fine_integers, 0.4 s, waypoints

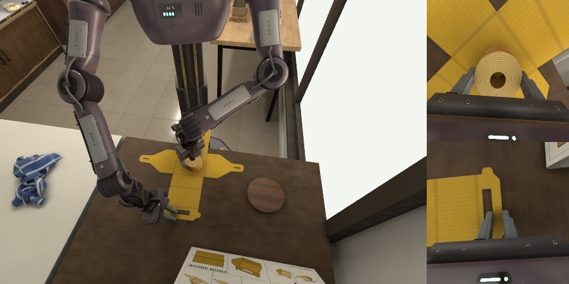R 543 -127 15, 13 48 -87, 97 -25 0, 17. L 324 -35 41, 0 0 -100, -50 86 0, 77. Base. Camera 803 -3 833, -57 7 -82, 13 99 -1
54326,-12712,1539,-21860,-16867,-5868,1683,32410,-3526,4115,-8213,30320,0,7678,0,0,0

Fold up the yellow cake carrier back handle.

54224,-12666,1393,-21851,-16855,-5865,883,31695,-4570,3919,-8211,30330,-46,7400,0,0,-2
